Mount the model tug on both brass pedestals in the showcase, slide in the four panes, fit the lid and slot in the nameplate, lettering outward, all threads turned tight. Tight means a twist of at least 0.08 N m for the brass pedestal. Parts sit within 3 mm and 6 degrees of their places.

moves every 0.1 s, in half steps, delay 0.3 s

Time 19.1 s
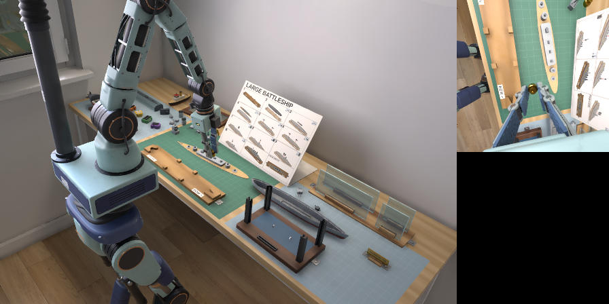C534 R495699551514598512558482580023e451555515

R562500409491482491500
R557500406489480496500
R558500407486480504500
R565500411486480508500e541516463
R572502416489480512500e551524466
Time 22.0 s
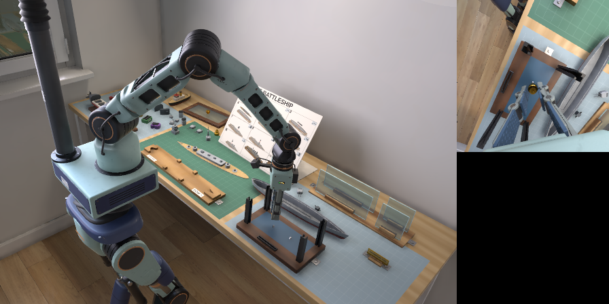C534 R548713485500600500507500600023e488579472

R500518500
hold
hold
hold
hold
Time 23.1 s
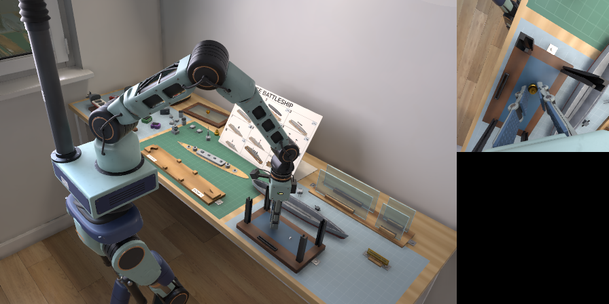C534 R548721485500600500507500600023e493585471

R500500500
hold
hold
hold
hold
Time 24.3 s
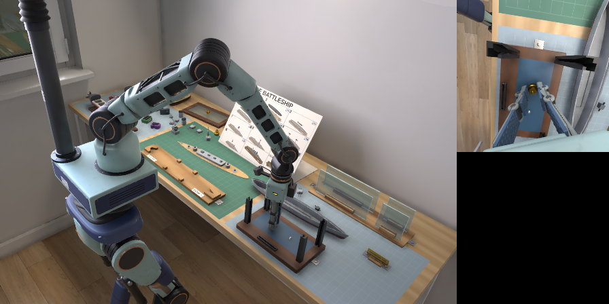C534 R548722485500600500548500588023e493585475

R498500499499610502500
R499500497497610501500
R499500497497612501500
R499500497500612500500
R499500497500612500500
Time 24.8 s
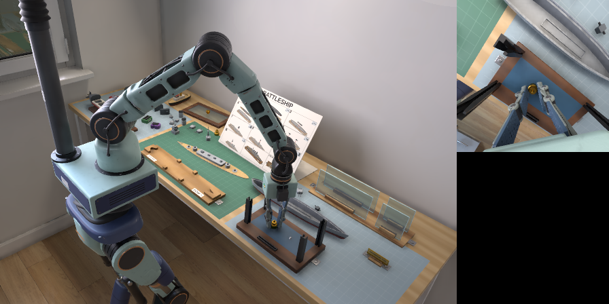C534 R548722485500600500600500502023e494583485

R499502497499610502500
R499502497497610501500
R497502496497610501500e503508552
R497502496498610499500
R497502496497610501500
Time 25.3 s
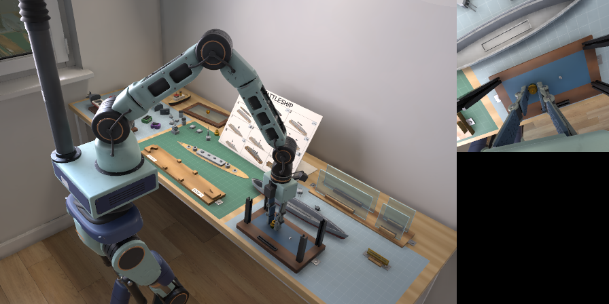C534 R548722485500600500552500414023e495584496

R497502496499612502500
R497502496497610501500
R497502496498610499500
R498502495498610499500
R498502495497610501500
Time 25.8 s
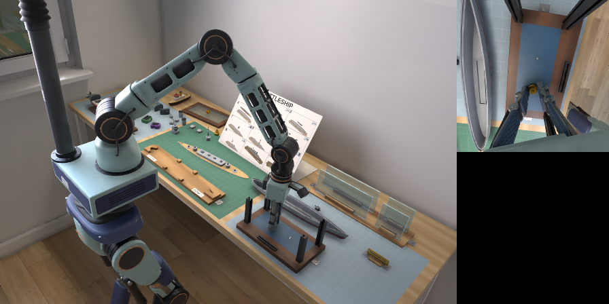C534 R549722485500600501461501408023e496586508

R498502495497610501500
R497502494497610501500
R496502495498610499500
R496502495498610499500
R497502496497610501500e500530541
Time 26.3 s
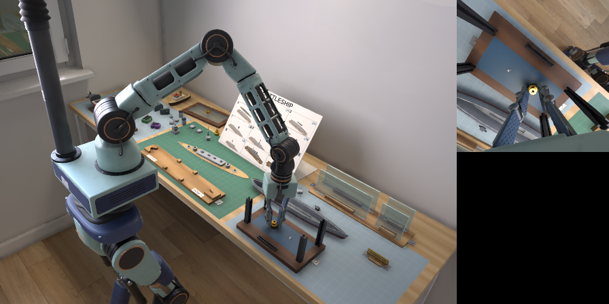C534 R549722485500600500400500499023e496591519

R498502495497612501500
R498502495497612501504
R498502495498612499500
R498502495498602499500
R498502495497564501500e500522521
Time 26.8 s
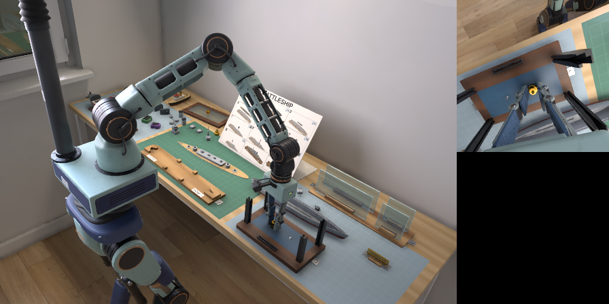C534 R549723486500600500449500586023e496597529

hold
hold
hold
hold
hold
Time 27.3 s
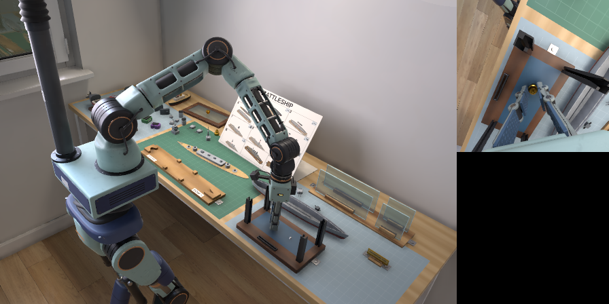C534 R549723486500600501506499600023e496602535

R500500500500500500500
hold
hold
hold
R500500500500500500500
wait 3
R500500500500500500510
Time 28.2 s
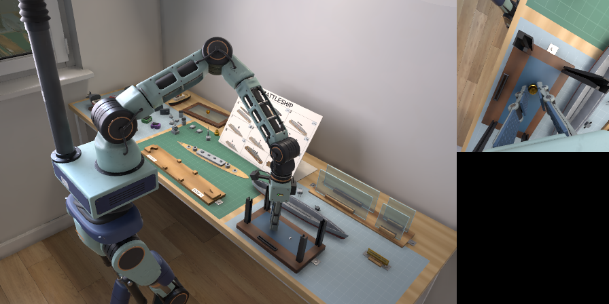C534 R549723486500600501507499600023e496602535

hold
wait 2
R500500500500488500500
R499502497500446500500
R498502495500408500500
R498500495499392502500
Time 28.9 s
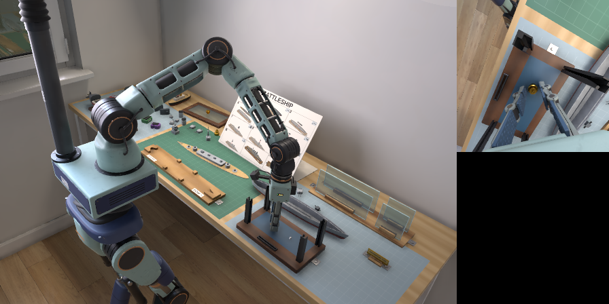C534 R549723486500600501507499600033e496602535

R498498499500388500500
R499500502500388500500e499478472
R500500500500388500500
R502500501502390501500
R501500498501390503500
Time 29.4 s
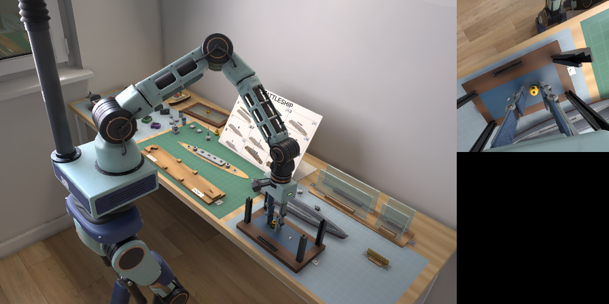C534 R548723485500600500434500575033e496597528

R500500500500388500500
R499498502500390500500
R500498500502390501500
R502500501502388501500
R500500500500388500500
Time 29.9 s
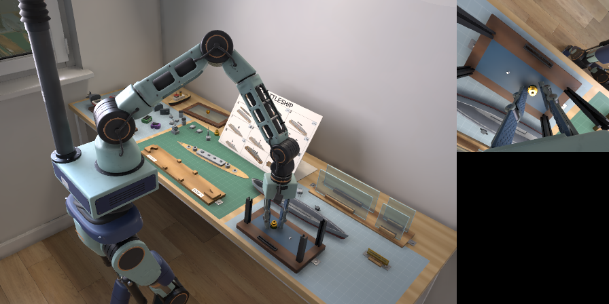C534 R548723485500600500402500481033e496591519

R500500500500390500500
R500500500500390500500e501492466
R502500501500390500500
R499500502499388502500
R500500500502390501500
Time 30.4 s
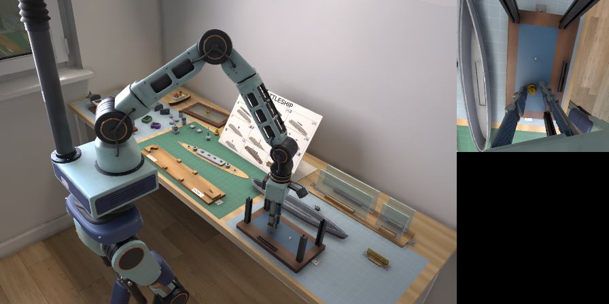C534 R548723485500600500468500405033e496586507

R500500500502390501500
R500500500500390500500
R499500502500388500500
R500500500500390500500
R500500500500390500500
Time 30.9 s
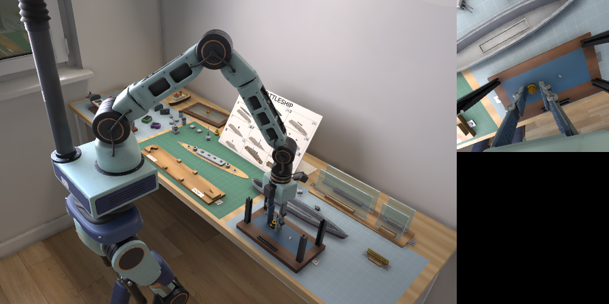C534 R548723485500600500565500424033e495584497

R502500501500390500500
R500500500502390501500
R500500500502390501500
R500500500500388500500
R499500502501390498500e496506466
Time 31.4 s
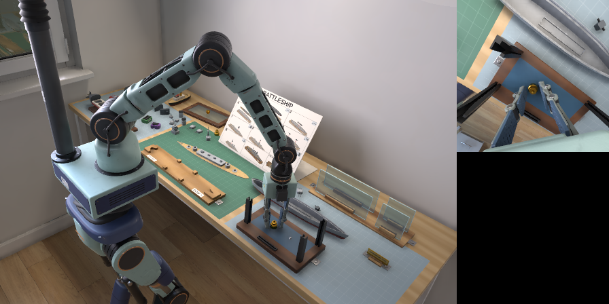C534 R548723485500600499598500519033e495584485

R499500502500390500500
R500500500500400500500
R501500498500438500500
hold
hold
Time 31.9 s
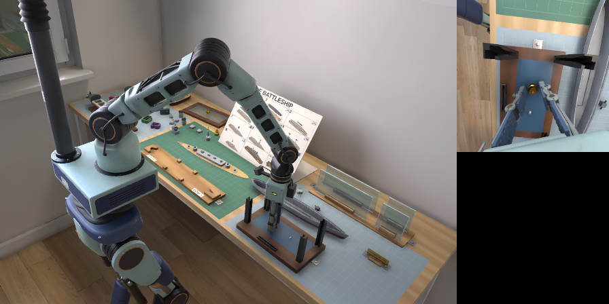C534 R548723485500600500543500590033e493585475

R499500502500502500483
hold
hold
hold
hold
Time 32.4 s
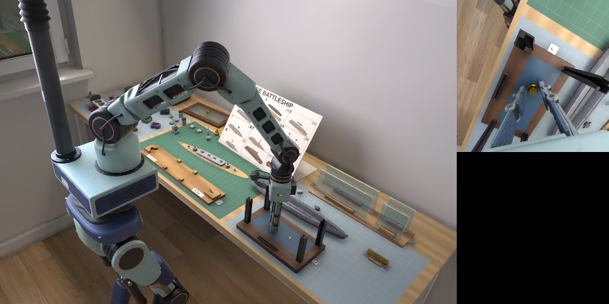C534 R548723485500600500506500600033e493586472

R502500501500528500500
R500500500500574500500
R500500500500602500500
R500500500500610500500
R500500500500610500500
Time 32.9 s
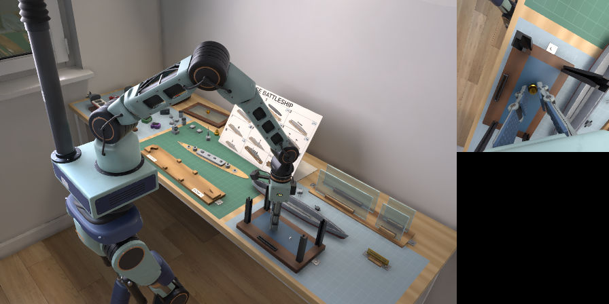C534 R548723485500600500515500599023e493586472

R501500498500612500500
R501500498500610500500
R499502497500610500500
R499502497497610501504
R499502497497612501500
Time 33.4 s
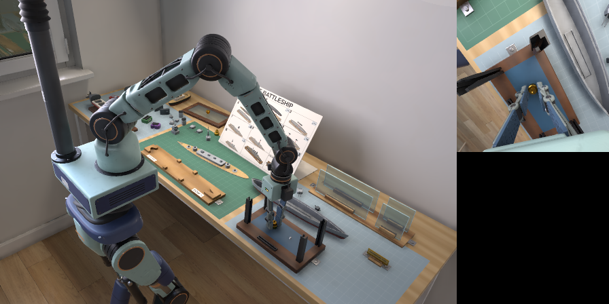C534 R548723485500600500592500540023e494584483

R499502497499610502500
R499502497500612500500
R497502496497610501500
R497502496497610501500
R497502496499610502500e504510550
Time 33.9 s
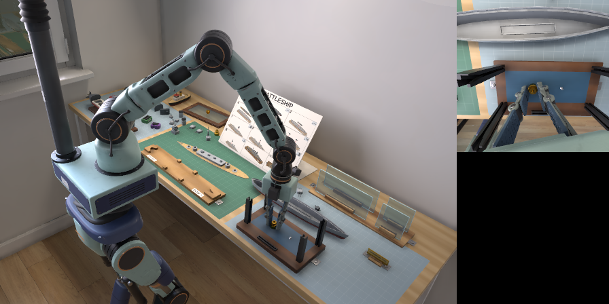C534 R548723485500600500586500449023e495584493

R497502496500612500500
R497502496497612501500
R497502496497610501500
R497502496497610501500
R497502496497612501500
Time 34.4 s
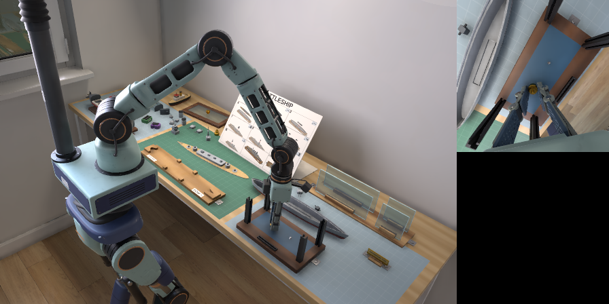C534 R549723485500600501499501400023e496586505

R497502496497610501500
R497502496497610501500
R497502496498612499500
R496502495498612499500
R497502496499610502500
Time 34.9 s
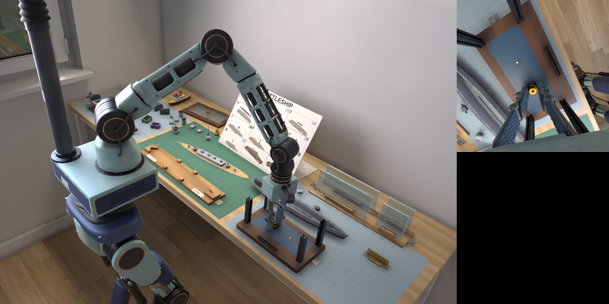C534 R549723485500600500413501450023e496590517

R497502496499610502500
R497502496497612501500
R496502495497610501500
R497502494497610501500e500532537
R497502494497610501500
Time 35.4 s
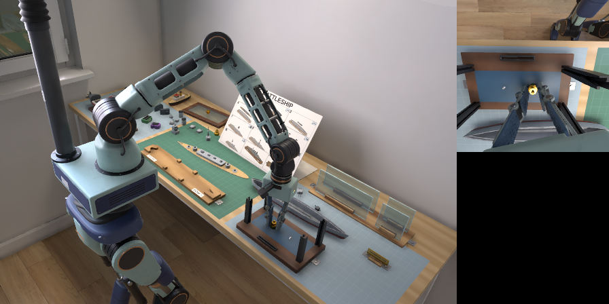C534 R549723486500600501420500559023e497596526

R497502494497584501500
R497502494497538501500
hold
hold
R500500500500500500500
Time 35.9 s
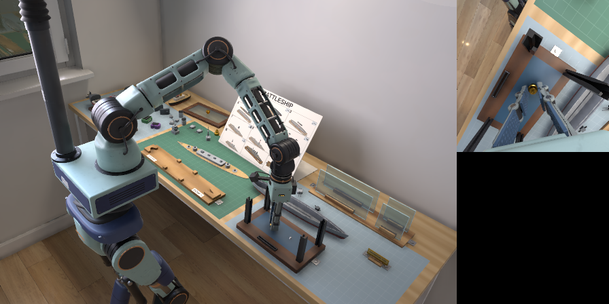C534 R549723486500600501497499600023e496602535

hold
hold
hold
R500500500500500500500
hold
hold
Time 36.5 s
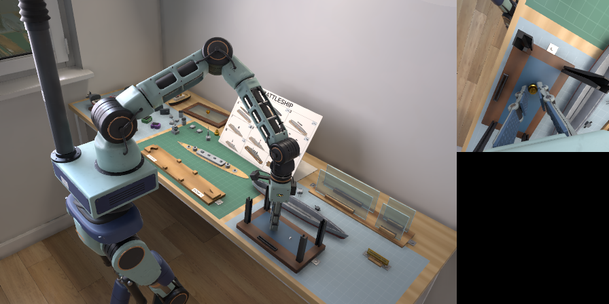C534 R549723486501600501508499600023e496602535

hold
R500500500500500500510
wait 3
R500500500500498500500
R498502499499464502500
R497502496499420502500
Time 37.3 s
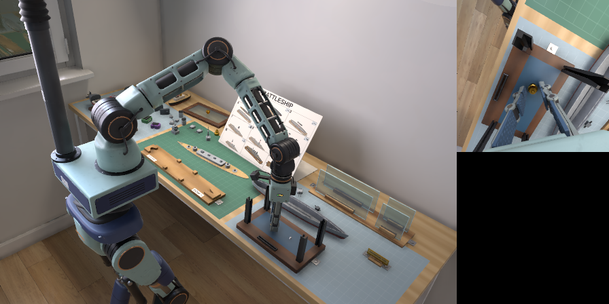C534 R549723486501600501508499600033e496602535

R498500495500396500500
R497500496500390500500
R498500499500388500500e499476472
R502500501500388500500
R502500501500388500500
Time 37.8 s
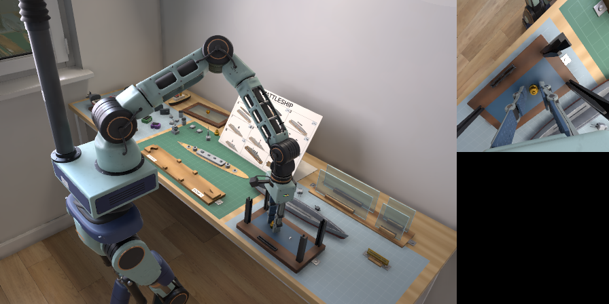C534 R548723485500600500460500592033e497599531

R500500500502388501500
R500500500501388503500
R502500501500388500500
R502498501500390500500
R498500499502390501500
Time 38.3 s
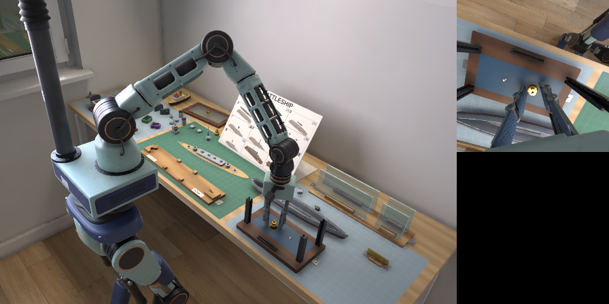C534 R548723485500600500401500511033e497592522

R500500500502388501500e500486463
R500500500500390500500
R501500503500388500500
R500500500500388500500
R500500500500390500500
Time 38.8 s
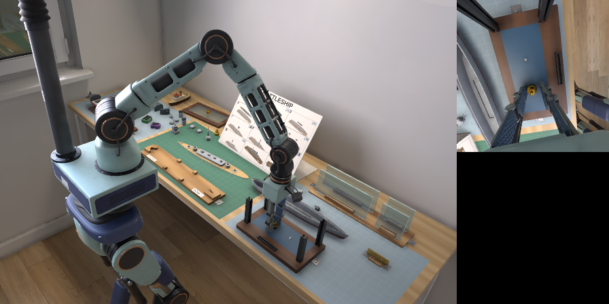C534 R548723485500600500441500419033e496588511

R499498502499390502500
R500500500499390502500
R502500501502390501500
R500500500502390501500
R500500500500390500500
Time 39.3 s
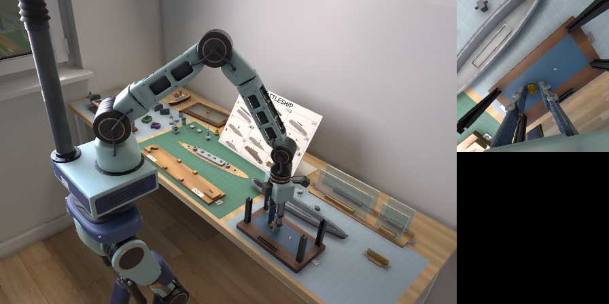C534 R548723485500600499542499409033e496584500

R499500502500388500500
R500500500502390501500
R500500500502390501500
R500500500500390500500e497502464
R499500502501390498500
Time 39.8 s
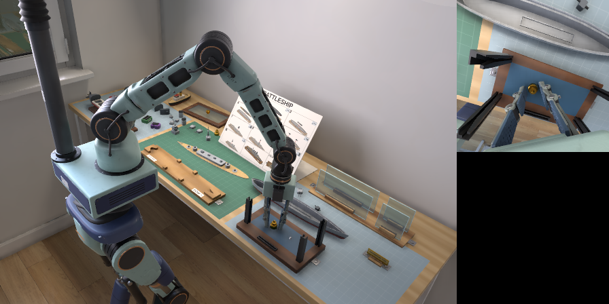C534 R548723485500600499600500491033e495584488

R499500502500392500500
R500500500500392500500
R502500501500390500500
R500500500500422500500
R500500500500468500500
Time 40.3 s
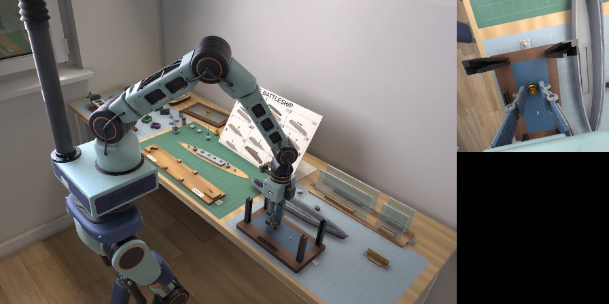C534 R548723485500600500558500581033e494585477

hold
hold
R501500498502502501482
hold
hold
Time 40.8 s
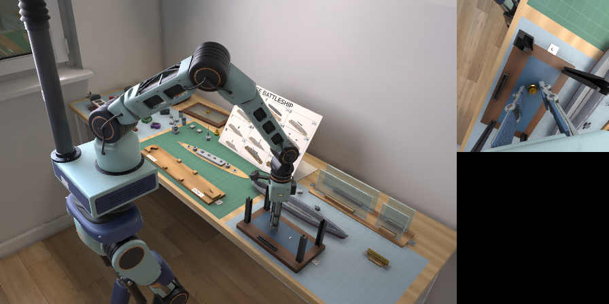C534 R548723485500600499506501600033e494586471

hold
hold
R499500502500532500500
R499502502500574500500
R497502501500596500500
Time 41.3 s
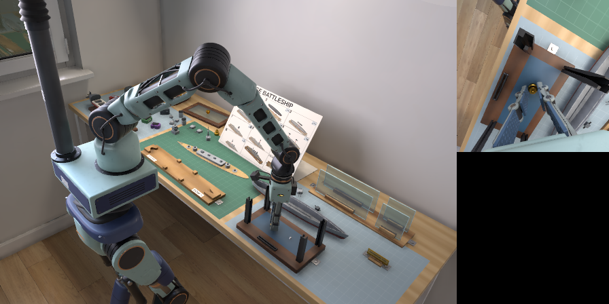C534 R548723485500600500506500600023e494587471

R498502499500602500500
R498502499499604502500e505492549
R500502500499604502500
R499502502499604502500
R498502499499602502500
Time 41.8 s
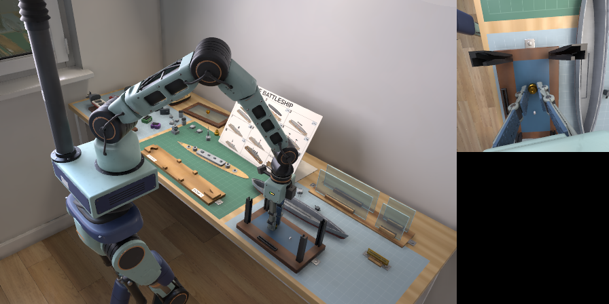C534 R548723485500600500557499582023e494585477

R498502499499604502500
R498502499497604501500
R500502500497602501500
R498502499499602502500
R498502499500602500500
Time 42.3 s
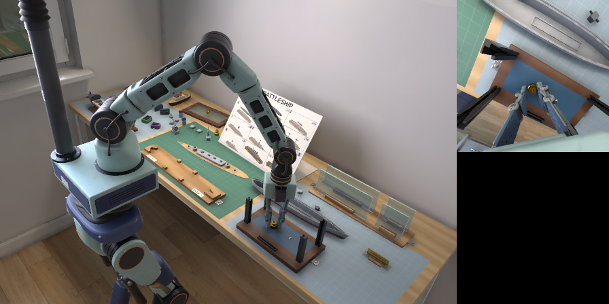C534 R548723485500600501600500498023e495584488

R499502497500602500500
R499502497499602502500
R499502497499602502500
R499502497498604499500
R499502497498604499500
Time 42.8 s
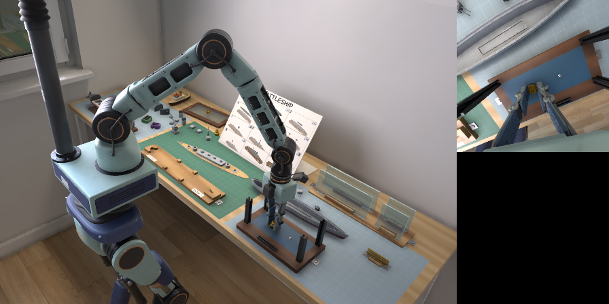C534 R548723485501600500545500411023e496584499

R499502497499604502500
R500502496499602502500e502518547
R498502495498602499500
R498502495497604501500
R498502495497604501500
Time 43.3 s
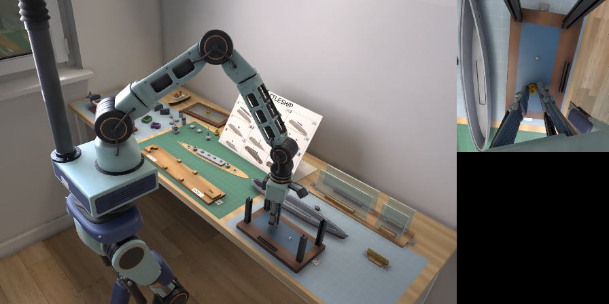C534 R548723485501600501460501408023e496587509

R498502495497604501500
R497502494497604501500
R497502494497604501500
R497502494497602501500
R497502494497602501500
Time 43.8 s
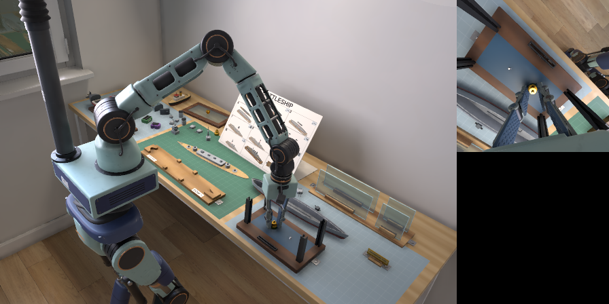C534 R549723486500600501400500491023e497592520

R497502494497604501500
R497502494497604501500
R497502494497602501500
R495502493497598501500e500532532
R495502493497586501500
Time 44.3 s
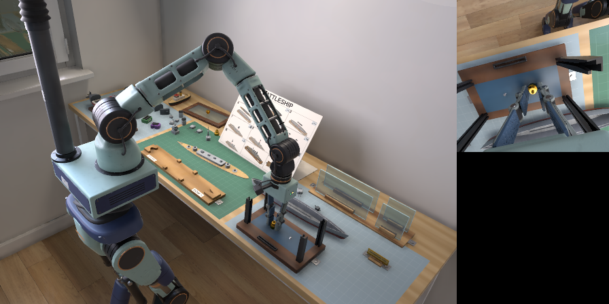C534 R549723486501600501429500571023e497597529

R497502494497570501500
R497502494499546502500
hold
R497502494499504502500
hold
